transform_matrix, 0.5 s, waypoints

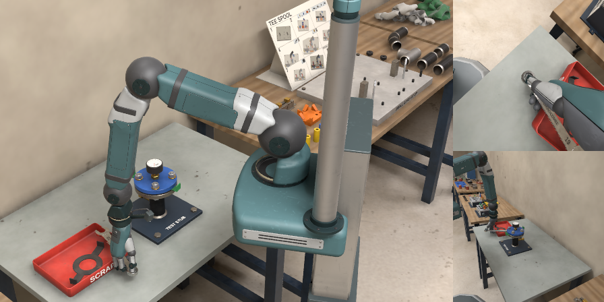R 451 -13 38, -32 -51 -80, 42 68 -60, 0, tips 64 95 79, 23 69 99, 5 70 104. Base. Camera -81 1335 1333, 17 -82 -55, -98 -20 0
matrix: -0.852 0.416 -0.318 0.451 0.524 0.680 -0.513 -0.013 0.003 -0.604 -0.797 0.038; gripper: 0.000; thumb: 0.064 0.095 0.079; index: 0.023 0.069 0.099; middle: 0.005 0.070 0.104
base: 0.000 0.000 0.000

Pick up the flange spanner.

matrix: -0.852 0.416 -0.319 0.451 0.524 0.680 -0.512 -0.013 0.004 -0.603 -0.797 0.041; thumb: 0.064 0.096 0.079; index: 0.022 0.062 0.094; middle: 0.005 0.062 0.096
